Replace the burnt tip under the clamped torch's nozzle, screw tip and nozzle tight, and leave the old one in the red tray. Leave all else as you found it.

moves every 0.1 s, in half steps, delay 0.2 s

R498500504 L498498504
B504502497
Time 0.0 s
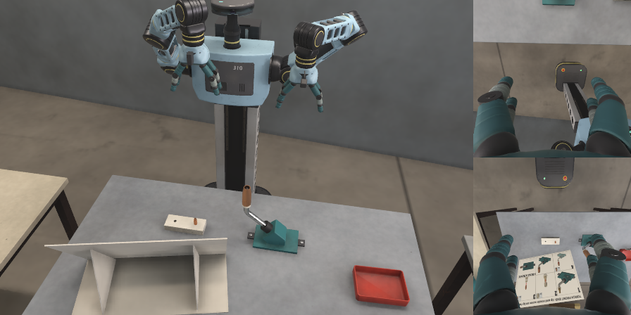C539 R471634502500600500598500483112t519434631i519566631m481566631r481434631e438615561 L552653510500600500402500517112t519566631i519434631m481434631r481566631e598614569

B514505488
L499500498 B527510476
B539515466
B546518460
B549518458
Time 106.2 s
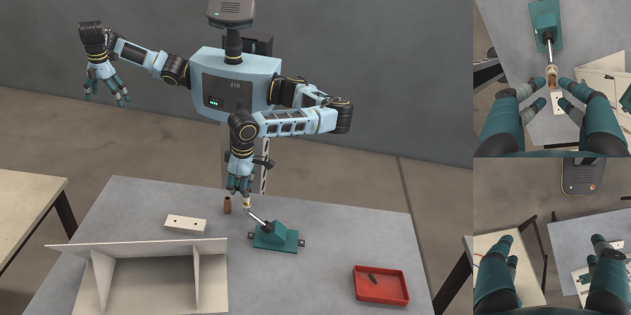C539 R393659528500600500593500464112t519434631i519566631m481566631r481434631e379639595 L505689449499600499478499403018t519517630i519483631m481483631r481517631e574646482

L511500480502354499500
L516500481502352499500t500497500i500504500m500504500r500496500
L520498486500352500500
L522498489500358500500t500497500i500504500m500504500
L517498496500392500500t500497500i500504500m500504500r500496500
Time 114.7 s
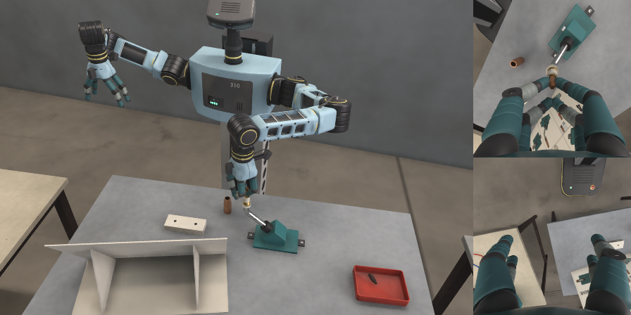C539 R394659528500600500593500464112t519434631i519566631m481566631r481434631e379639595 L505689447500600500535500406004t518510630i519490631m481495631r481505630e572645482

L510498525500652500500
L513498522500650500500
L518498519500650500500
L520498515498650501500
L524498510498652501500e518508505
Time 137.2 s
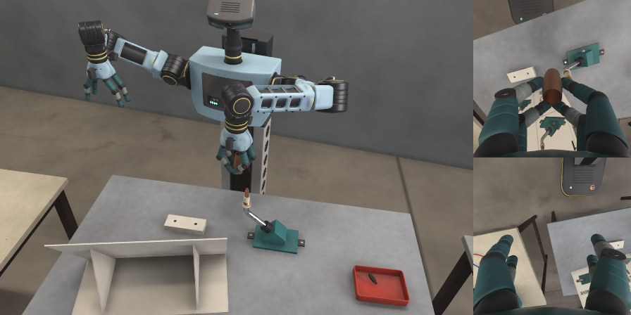C539 R393659528500600500593500464112t519434631i519566631m481566631r481434631e379639595 L502672452499600501593501464021t518518631i519482631m481493627r481507627e569632486

L522532475m500503499
L509524491
hold
hold
L502500503
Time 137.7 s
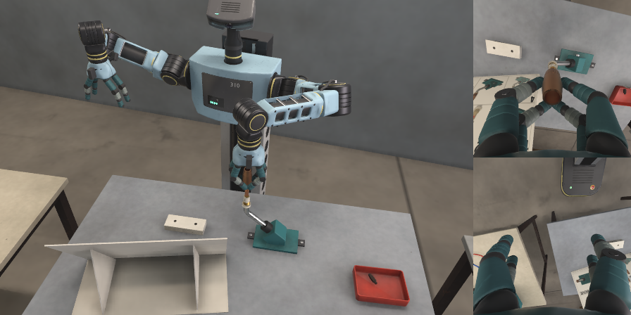C539 R393659528500600500593500464112t519434631i519566631m481566631r481434631e379639595 L509677443500600500600500498020t518518631i519482631m481493627r481507627e572634486

Li499515494m500502499
L502502503
L502512503
L502526503
L502538503
L502542503
L502536503i499515494
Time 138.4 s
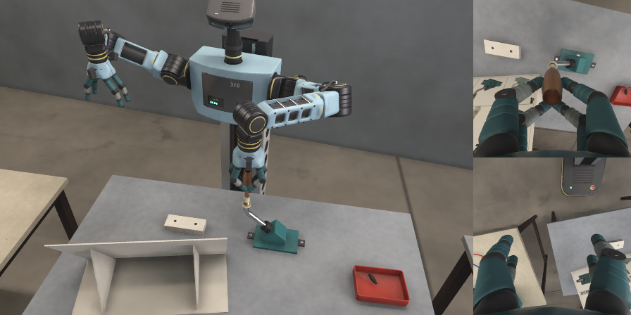C539 R393659528500600500593500464112t519434631i519566631m481566631r481434631e379639595 L509679444500600500600500498021t518518631i519482631m481493627r481507627e572635486

L502528503i499515494
L501522502i499515494
L501522502i499515494
L503524500i499515494
L503526500t501491497i499515494
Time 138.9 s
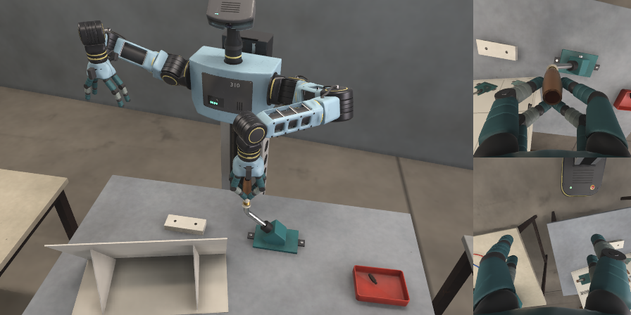C539 R393659528500600500593500464112t519434631i519566631m481566631r481434631e379639595 L509687444500600500600500498021t518518631i519482631m481493627r481507627e574638485

L503526500i499515494
L502524503i498515494
Li498515494
Li498515494
L502502503i499515494
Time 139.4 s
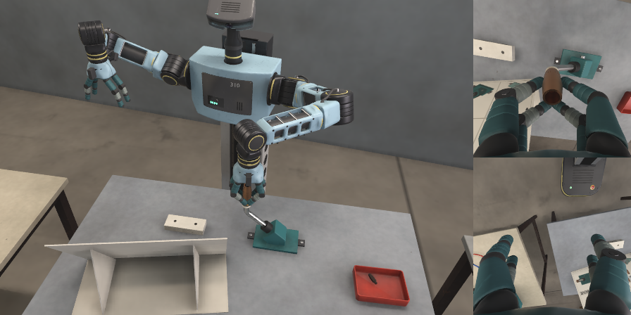C539 R393659528500600500593500464112t519434631i519566631m481566631r481434631e379639595 L509692443500600500600500498020t519518631i519482631m481493627r481507627e574640484

Li499516494r500497499
Lt500490497i499516494m500503499
Li499517494r500496499
Li499517494
Li499517494r500497499
Lt500491497i499516494m500502499r500498499
Li499515495r500499499
Lt500492497i499514495m500501499
Li499514495
Lt500492498i499515495
L500502503500508500500t500488496i499519492m500506497r500494497
L495502503500548500500t500486496i499523491m500509496r500491496
L487502506498596501500i499522490
L482502510498634501500i499522491r500493496e485506493
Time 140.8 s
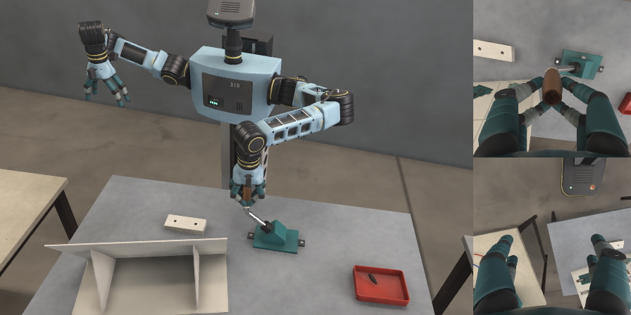C539 R393659528500600500593500464112t519434631i519566631m481566631r481434631e379639595 L509693444500600500600500497020t519518631i519482631m481493627r481507627e574640484

L482502515498650501500t500488496i499520492m500506497r500495497e489506495
L485502520498654501500t500490497i499517494m500503499r500497499e492506496
L490502524498654501500t499491498i499515495m500501500r500499500
L496502525500652500500t499492497i499514495
L501502526500652500500t500492498i499513496m500499500r500501500
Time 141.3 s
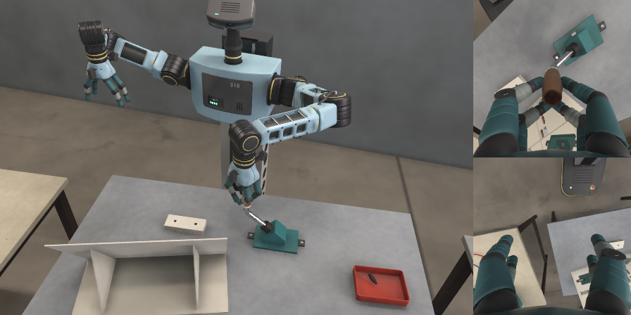C539 R393659528500600500593500464112t519434631i519566631m481566631r481434631e379639595 L505693445500600500562500421020t519518631i519482631m481494627r481506627e572642483

L506502525500652500500t500493498i499511497m500498501r500501501
L510502525498652501500i499511497r500502501
L515502521498652501500i499512496m500499500r500501500e517510503
L520502518500654500500i499512496e520512503
L522502514500654500500e521510505
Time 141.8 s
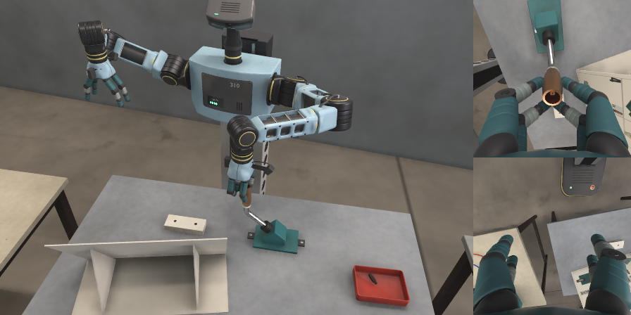C539 R393659529500600500593500464112t519434631i519566631m481566631r481434631e379639595 L505693450500600500456500410021t519519631i519482631m481492628r481508628e574645483

L526502509500654500500i499512496m500501500r500499500e520514503
L525502504500652500500t500491497i499514495m500503499r500497499e518510505
L526502499500652500500t500490497i499515495m500504499r500496499
L524502493500652500500i499515495
L521502488500654500500t500491497i499514495m500501499r500499499
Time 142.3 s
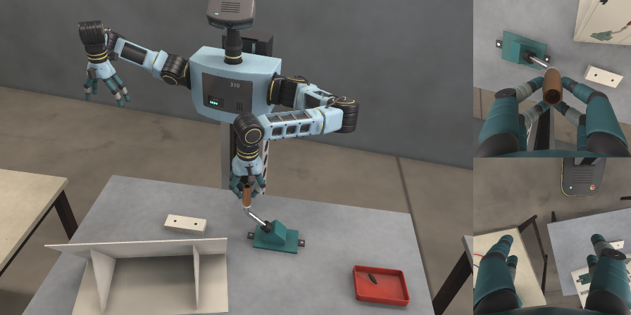C539 R393659529500600500593500464112t519434631i519566631m481566631r481434631e379639595 L509693453500600499400500501021t519519631i519482631m481492628r481508628e579647484

L518502485500654500500t500493498i499513496m500499500r500501500
L513502481500654500500i499511496
L509502479500652500500i499512496e495506496
L505502479499644498500t500495498i499510497e488504494
L502502486499602498500t500498499i500503499e489500495
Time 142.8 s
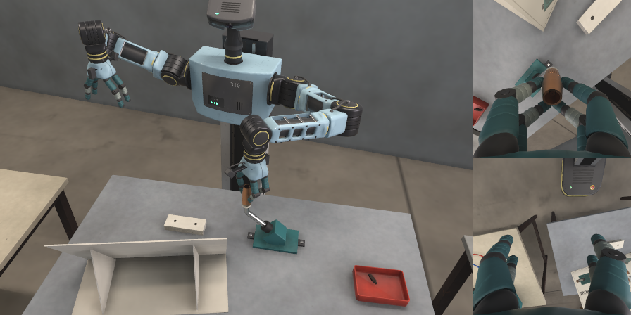C539 R394659528500600500593500464112t519434631i519566631m481566631r481434631e379639595 L513693450499600500457500590021t519518631i519482631m481492628r481508628e581650484

L500502493500554500500t500501500i500499500m500499500r500501500
L500500500500518500500t500503500i500497500m500497500r500503500
L501500502t500505500i500495500m500495500r500505500
Lt500506500i500494500m500489502r500511502
Lt500503500i500497500m500488503r500512503
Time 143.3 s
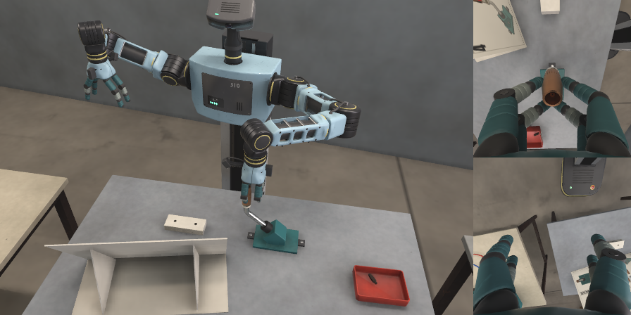C539 R393659528500600500593500464112t519434631i519566631m481566631r481434631e379639595 L513694447500600500523500597024t519520631i519480631m481491628r481509628e580650484

Lm500490503r500510503
L502498503500492500500m500493502r500507502
L501498509500450500500
L502498516500402500500
L499498523500366500500
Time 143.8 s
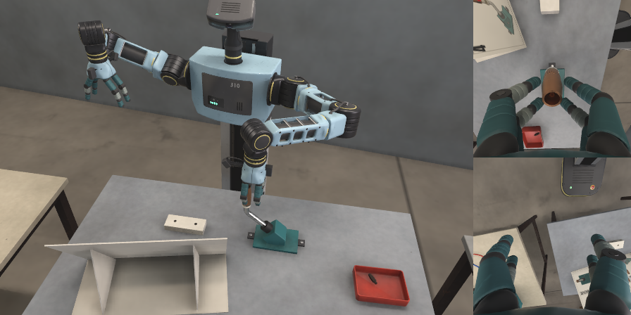C539 R393659528500600500593500464112t519434631i519566631m481566631r481434631e379639595 L513694447500600500523500597033t519525631i519475631m481479631r481521631e580650484

L494498523500354500500m500499500r500501500e502490503
L491498521500350500500e500486503
L485500518500348500500e493486500
L483498514500348500500e489488498
L480500509500348500500e485490496
